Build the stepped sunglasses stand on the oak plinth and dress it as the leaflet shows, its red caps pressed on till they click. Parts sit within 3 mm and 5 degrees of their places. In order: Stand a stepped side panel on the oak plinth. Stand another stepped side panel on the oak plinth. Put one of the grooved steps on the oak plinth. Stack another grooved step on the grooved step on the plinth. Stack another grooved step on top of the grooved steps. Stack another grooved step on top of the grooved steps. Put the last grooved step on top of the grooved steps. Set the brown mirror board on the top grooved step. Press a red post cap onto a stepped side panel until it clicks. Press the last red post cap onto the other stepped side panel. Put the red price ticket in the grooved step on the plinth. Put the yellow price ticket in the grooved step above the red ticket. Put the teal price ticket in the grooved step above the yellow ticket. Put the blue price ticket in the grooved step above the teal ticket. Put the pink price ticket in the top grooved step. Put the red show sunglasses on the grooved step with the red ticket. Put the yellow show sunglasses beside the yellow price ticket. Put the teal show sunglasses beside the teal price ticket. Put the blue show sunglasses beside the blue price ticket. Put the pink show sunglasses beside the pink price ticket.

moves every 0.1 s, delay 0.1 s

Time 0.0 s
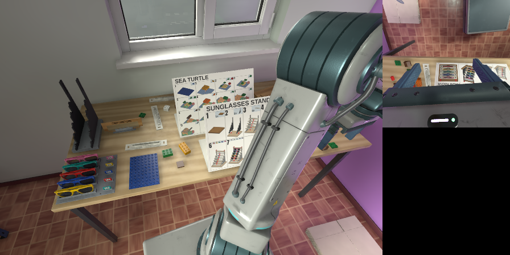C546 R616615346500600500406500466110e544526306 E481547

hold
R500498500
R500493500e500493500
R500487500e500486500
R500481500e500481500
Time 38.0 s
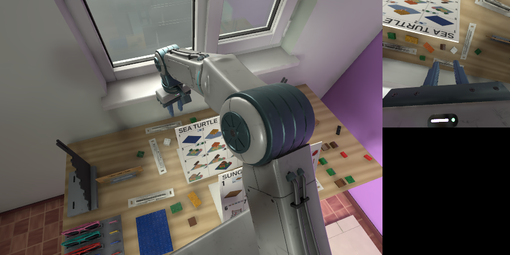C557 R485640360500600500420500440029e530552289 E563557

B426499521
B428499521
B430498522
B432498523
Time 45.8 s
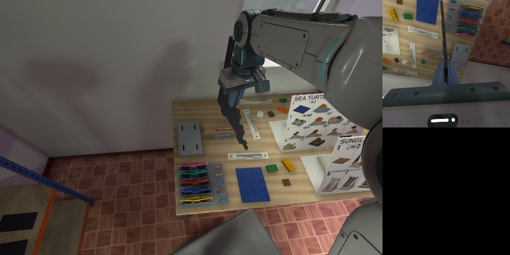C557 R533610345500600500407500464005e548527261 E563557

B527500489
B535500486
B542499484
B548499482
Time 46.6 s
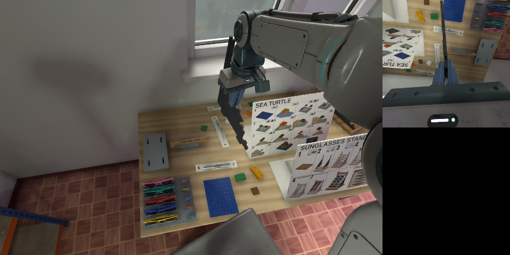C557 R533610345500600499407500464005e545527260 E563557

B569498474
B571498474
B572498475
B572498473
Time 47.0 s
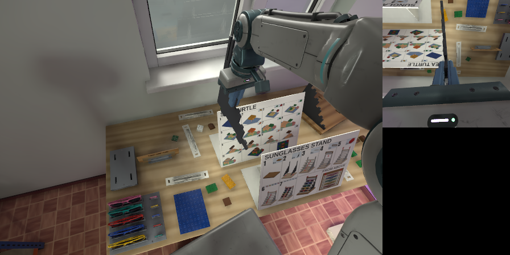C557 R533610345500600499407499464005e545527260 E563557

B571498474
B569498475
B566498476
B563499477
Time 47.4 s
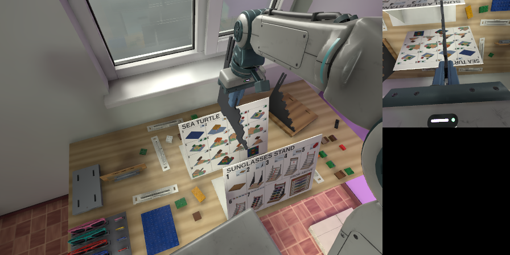C557 R533610345500600499407499464005e549527262 E563557

B558499479
B553499480
B547499481
B541499485
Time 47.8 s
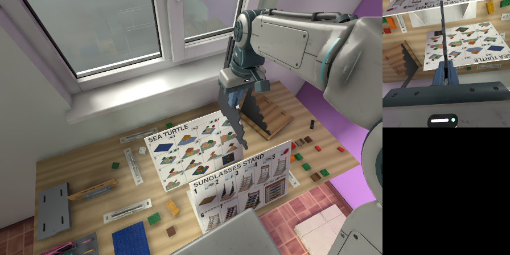C557 R533610345500600499407499464005e548527262 E563557

B535499488
B527499491
B519500494
B511500497
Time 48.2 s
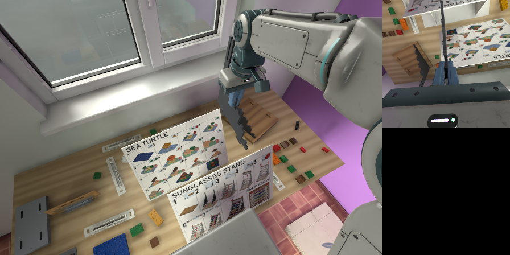C557 R533610345499600499407499464005e548527261 E563557

B506500498
B508500500
B519500502
B532500506
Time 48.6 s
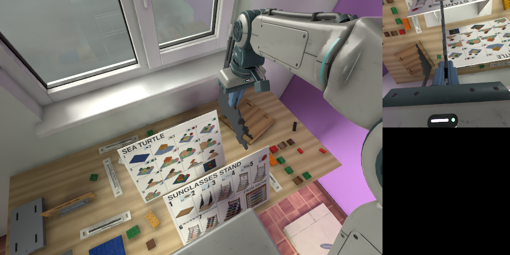C557 R533610345500600500407500464005e550527262 E563557

B544500509
B553500512
B559501513
B563501515
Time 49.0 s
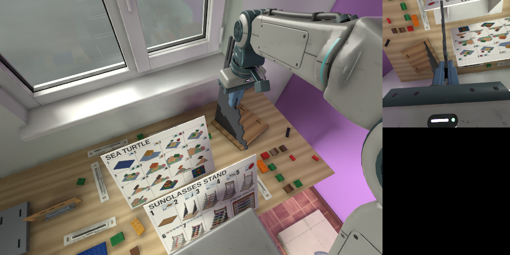C557 R533610345500600499407500464005e549527262 E563557

B565501514
B564501512
B561501512
B555501510
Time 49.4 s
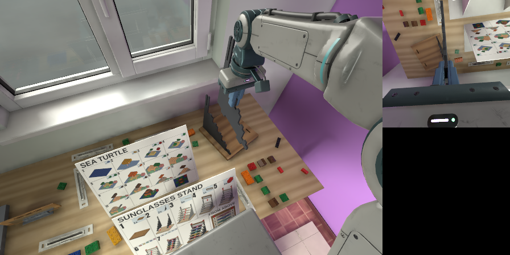C557 R533610345500600499407499464005e546527260 E563557

B546500509
B536500506
B525500505
B512500503
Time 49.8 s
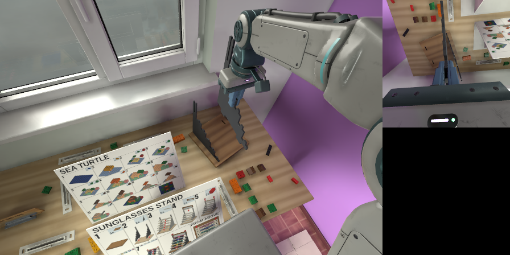C557 R533610345499600499407499464005e548527261 E563557

hold
hold
hold
hold
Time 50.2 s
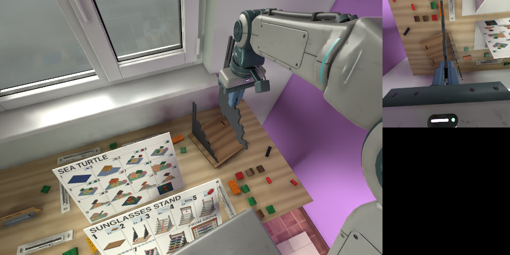C557 R533610345500600499407500464005e549527262 E563557

hold
hold
hold
R504515510500498500500
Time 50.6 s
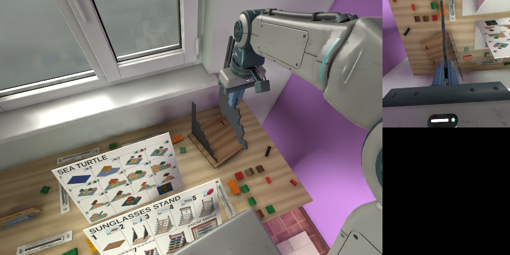C557 R533610345500600499407499464005e549527262 E563557

R508532520500496500500
R511543527500495499500
R512544528501495499500
R511544528501495499500
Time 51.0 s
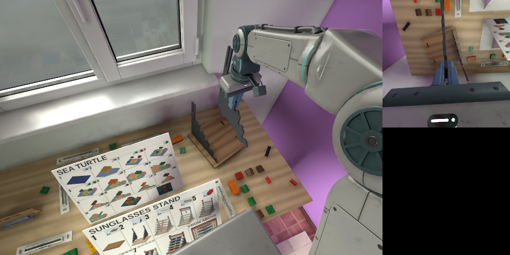C557 R537626355501600499409500458005e550535274 E563557

R511545528501494499500
R511547528501494499500
R511546528501495500500
R511546528501495500500
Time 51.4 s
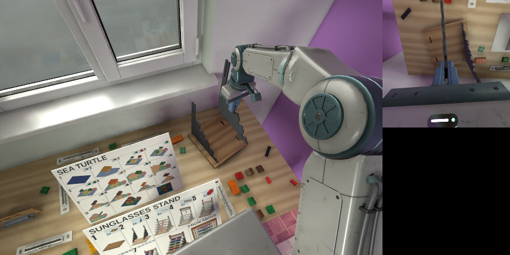C557 R541646367501600500413501450005e552549289 E563557

R511546528501494499500
R511547527502494499500
R510547526502495500500
R509547526501495500500
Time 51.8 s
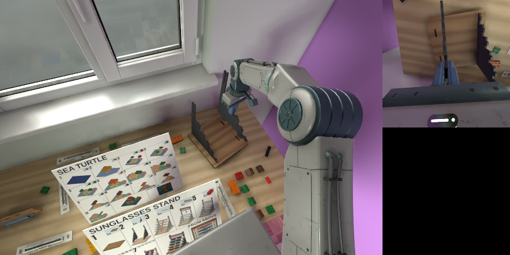C557 R546667379502600501417502444005e554567301 E563557

R508545526501496499500
R507539520
R505530511501499500500
R502516505
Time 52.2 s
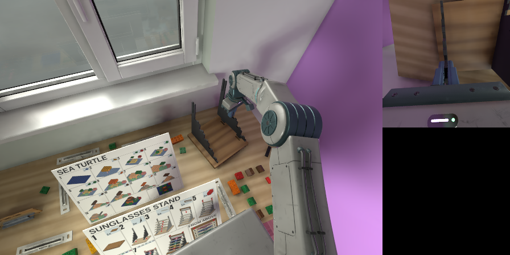C557 R549684387503600501420503440005e555586308 E563557

hold
hold
hold
hold
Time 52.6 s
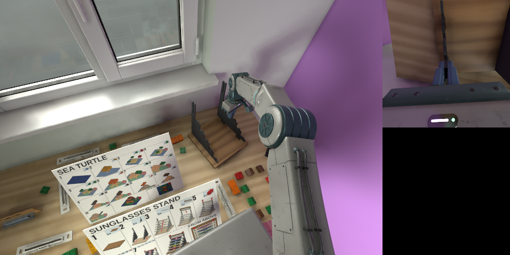C557 R549685388502600502420503440005e554587308 E563557

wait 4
R498502498501500498500
R497505496503500497500
R497505496503499496500
R497504497503499496500
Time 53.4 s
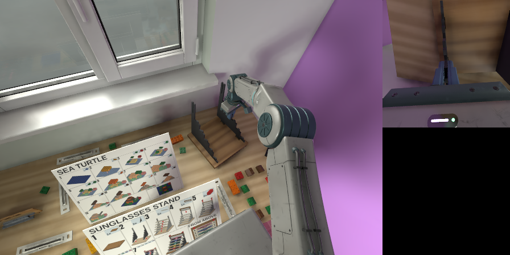C557 R548687387505600504420507440005e552585307 E563557

R496503500
R496501501
R497501500500499501500
R498501498500498501500
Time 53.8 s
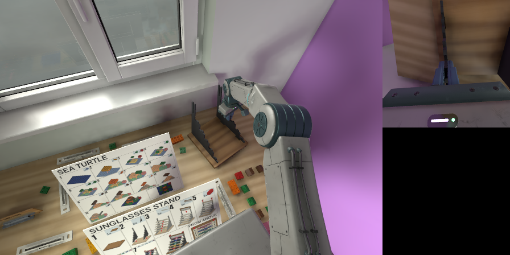C557 R547688387509599506421511440005e550585307 E563557

R497501497500500501500
R498501498500503502500
R499501498499501503500
R501501500497498504500
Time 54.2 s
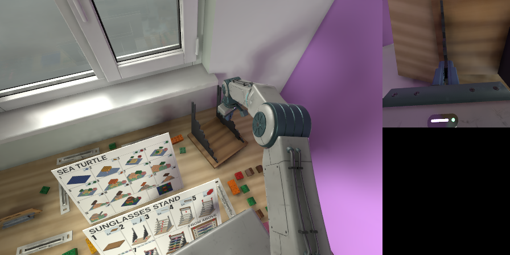C557 R546688386509599507420511441005e550584307 E563557

R503503502496499506500
R505504503495500507500
R504503502
R501501501499500502500
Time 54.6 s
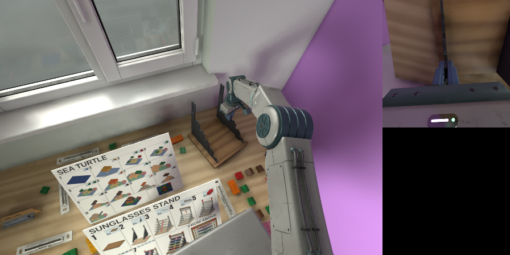C557 R548689387502600501420502440005e554590309 E563557

hold
hold
R500502500499500502500
R501504501
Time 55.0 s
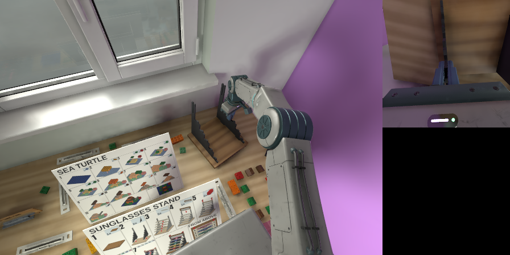C557 R548689388502600501420502440005e555591309 E563557

R501506500
R501505500
hold
hold
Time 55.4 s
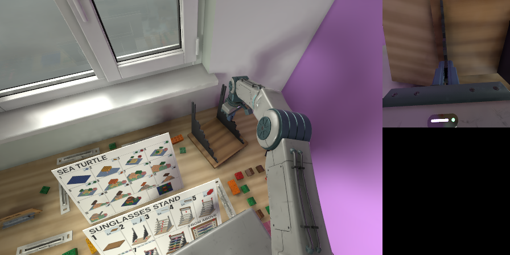C557 R549691388500600500420500440005e555593309 E563557

R500501500500500500518
hold
hold
hold
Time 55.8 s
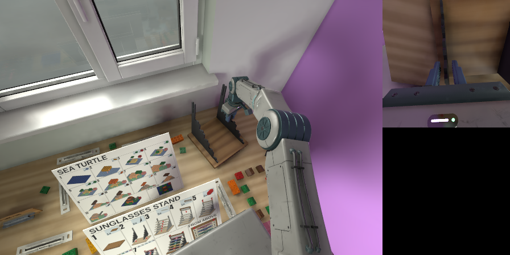C557 R549691388500600500420500440023e555593309 E563557

hold
hold
R500487500
R500475500
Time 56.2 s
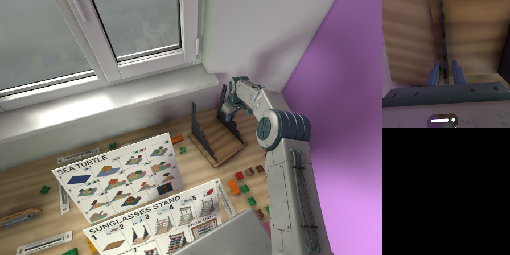C557 R549691388500600500420500440023e555592309 E563557

R500473499
R500479498
R502481493
R503480485500500501503
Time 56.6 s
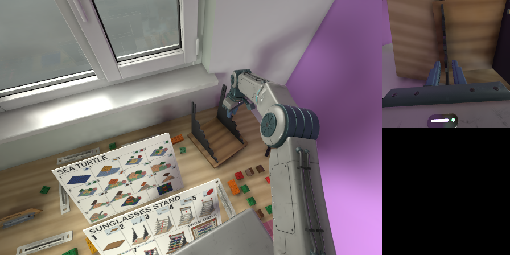C557 R549681387500600500420500440023e556584307 E563557

R505477475500501501500
R507474468499502500500
R507472463499503500500
R506471460500503500503
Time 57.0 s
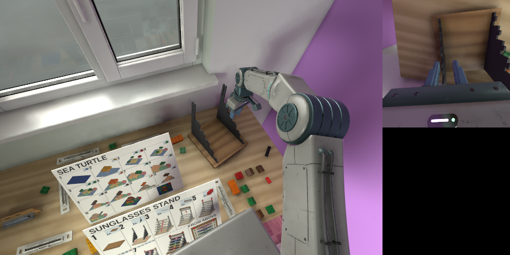C557 R552669374500600500418500442026e559565299 E563557

R507472458500502500500
R507473457499502500500
R507473458499502500500
R505474460499502500500
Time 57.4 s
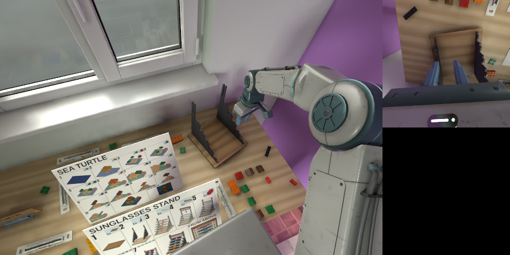C557 R555657356500600500417500445029e561546285 E563557

R505479467499502500500
R504484476
R502492488
R501497496
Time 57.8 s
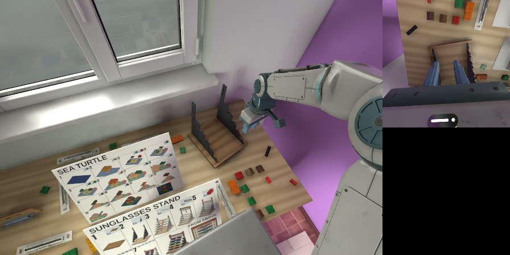C557 R556650346500600500416500446029e562538276 E563557

R500500500
hold
B499500501
B493500506
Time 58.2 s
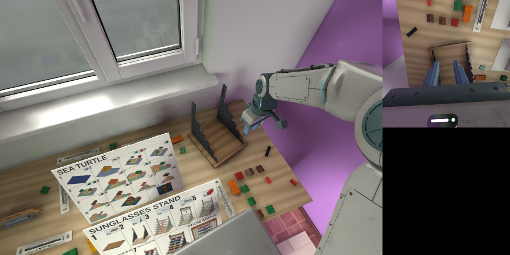C557 R556650345500600500416500446029e562538276 E563557

B482500515
R499499499 B468499526
R497499499 B456499536
R497499499 B447498543
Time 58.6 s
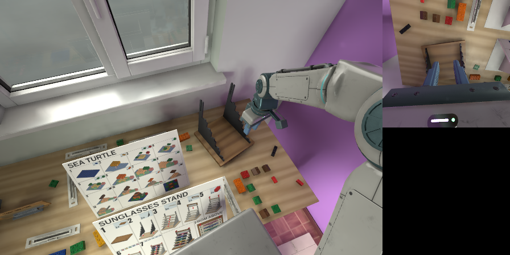C557 R556650345500600499416499446029e558538275 E563557

B442497548
B438497551
B437497549
B440497546
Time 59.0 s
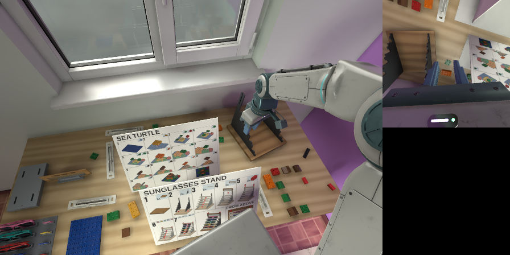C557 R556650345500600499416500446029e562538276 E563557

B446498543
B454498536
B464499528
B476499518
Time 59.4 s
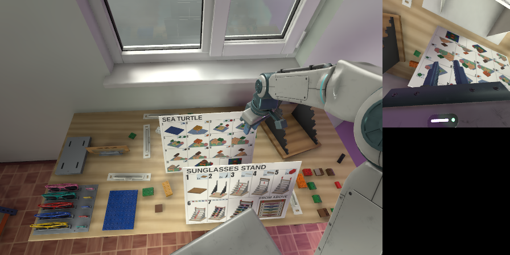C557 R556650345500600500416500446029e560538275 E563557

R503500500500501501500 B490500507
B499500504
B503500510
B505500521
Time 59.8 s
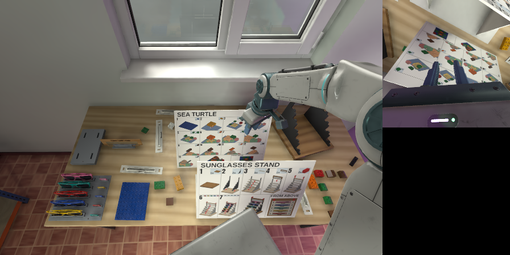C557 R556650345499600500415499447029e561538276 E563557

R497500500 B506500532
B507500539
B509500546
B511500552
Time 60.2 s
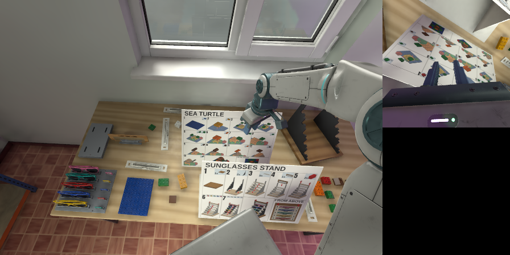C557 R556650345499600500415499447029e561538276 E563557

R499500500 B512500559
B513501565
B514501571
R500500500500499500500 B515501575
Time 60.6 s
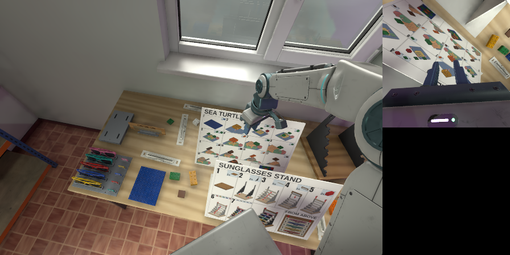C557 R556650345499600500415499447029e561538277 E563557

R500500500 B515501578
B516501582
B517501584
B517501586
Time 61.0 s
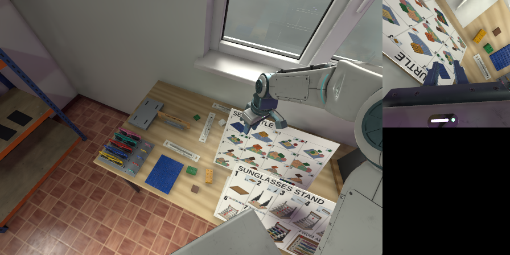C557 R556650346499600500416499446029e561538277 E563557

B517502586
B517502586
B517502584
B516502580
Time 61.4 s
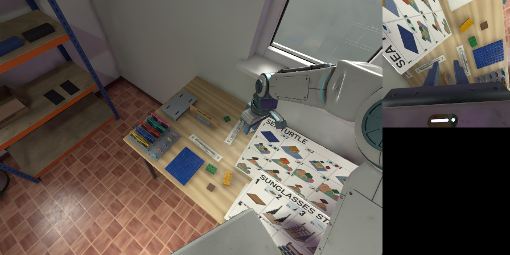C557 R556650345499600499416499446029e562538276 E563557

B516501577
B515501572
B514501568
B512501562
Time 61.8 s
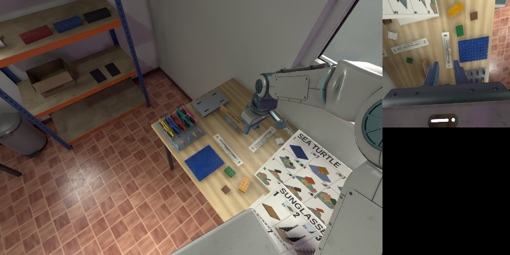C557 R556650345499600499416499446029e561538277 E563557

B511501556
B510501549
R501499500 B509501541
B507501533
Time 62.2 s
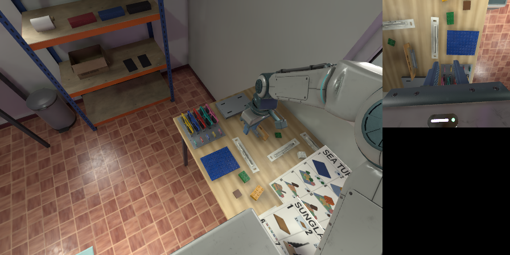C557 R556650345499600499416499446029e561538276 E563557

R501500499 B505501525
R501500499 B503501517
R501500500500501500500 B502501508
hold
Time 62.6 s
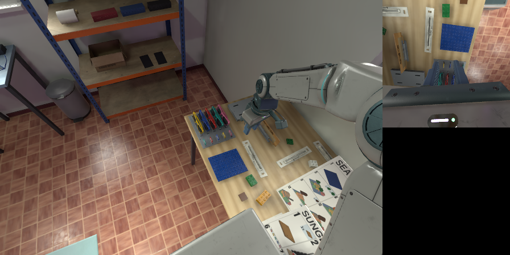C557 R556650345499600500416499446029e562538276 E563557

hold
hold
B500500500
E493500
